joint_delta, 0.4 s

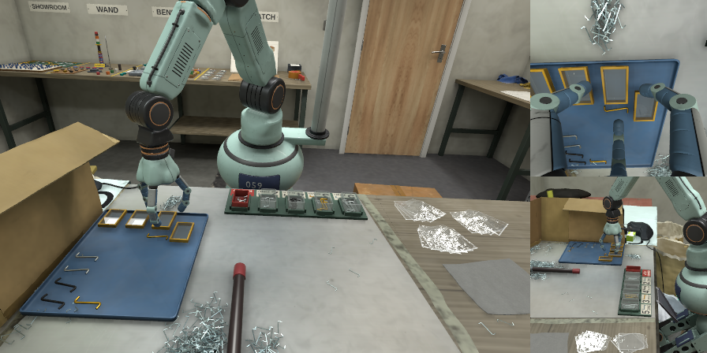R joints 31 23 112 9 37 -96, 365 -228 52, -1 1 -100, 53 85 0, 75, tips 0 -51 147, 36 21 147, -37 22 147. Torso joints 168. Base. Camera 1017 14 488, -89 1 -45, -1 100 4

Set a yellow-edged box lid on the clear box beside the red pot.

R501504499496493483485t500508500i492495499m509495499
